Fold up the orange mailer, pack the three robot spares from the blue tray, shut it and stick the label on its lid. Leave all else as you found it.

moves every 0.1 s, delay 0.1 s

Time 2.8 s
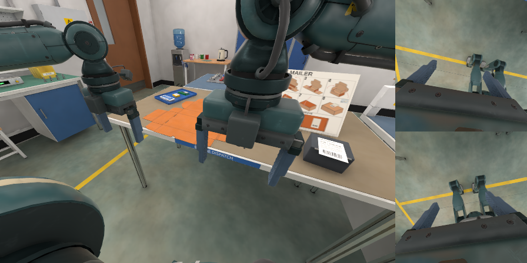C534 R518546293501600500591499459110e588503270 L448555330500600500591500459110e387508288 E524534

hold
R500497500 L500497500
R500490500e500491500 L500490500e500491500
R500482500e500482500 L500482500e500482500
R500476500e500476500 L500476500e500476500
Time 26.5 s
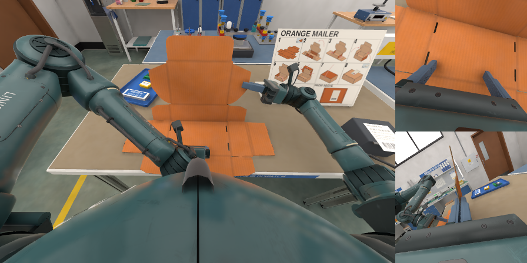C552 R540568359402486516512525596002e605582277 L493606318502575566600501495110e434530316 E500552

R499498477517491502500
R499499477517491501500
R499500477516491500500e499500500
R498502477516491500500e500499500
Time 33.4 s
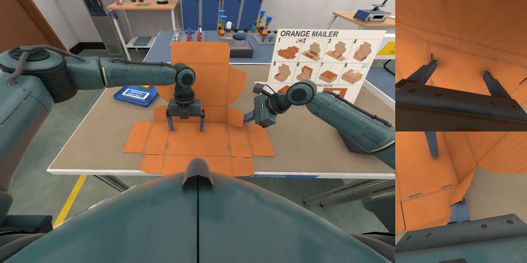C552 R544602345450582526516479596000e620565274 L489608340499599483600501497110e426534315 E500552

R465505493505503491500
R461506500502502494500
R466507509
R475507516
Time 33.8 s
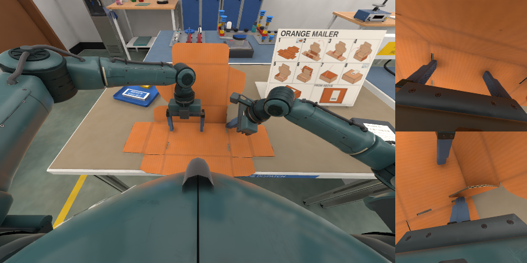C552 R530603341462586535518469594000e612569281 L489608340498599483600501497110e426534315 E500552

R483506519
R491504516
R509497497497499497500
R526490475494499493500
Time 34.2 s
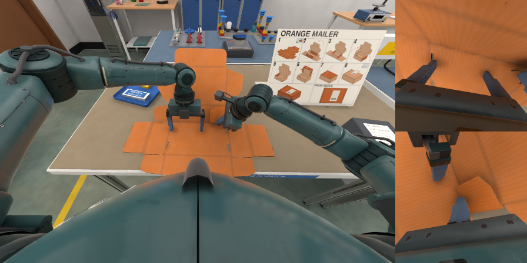C552 R522606347463586535517470594000e604572288 L489608340499599483600501497110e426534315 E500552

R534487461493498491500
R530488456492498490500
R511491454491498490500
R490495452491498490500
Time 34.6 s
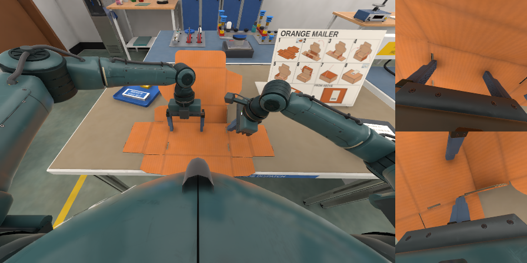C552 R533601334473593526512476596000e612567284 L489608340499599483600501497110e426534315 E500552

R477499451491498491500e478503521
R473499452491498491500
R472499453491498491500e465501530
R472499454492498491500e463490534
